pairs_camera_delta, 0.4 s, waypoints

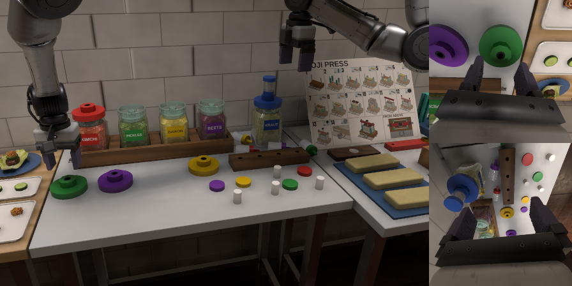R 228 -227 963, 0 90 43, 31 41 -86, 94. L -391 51 881, 0 90 44, -100 3 -6, 55. Base. Camera 515, 0 -90 -44

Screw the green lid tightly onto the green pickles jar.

R: position x=+0 y=+0 z=+0 | L: position x=-1 y=+46 z=+22 rotation rx=+0.0 ry=-4.0 rz=-1.9 | base forward=+0 left=+0 turn_left=+0.0
